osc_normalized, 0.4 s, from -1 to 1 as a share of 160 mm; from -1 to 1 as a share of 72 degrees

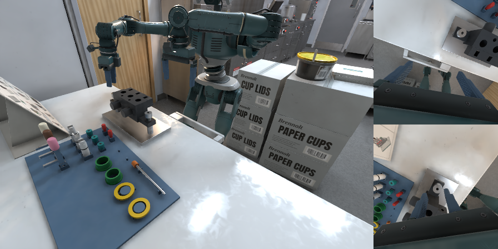R 587 -215 168, 8 -5 -100, -85 -52 -4, 41. L 515 110 234, 0 0 -100, 0 -100 0, 110. Base. Camera 1068 522 498, -69 -46 -56, -57 82 2

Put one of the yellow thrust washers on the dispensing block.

[0.147, 0.102, 0.091, -0.078, -0.121, 0.149, 0.12, 0.000, 0.000, 0.000, 0.000, 0.000, 0.000, -1.00, 0.000, 0.000, 0.000]
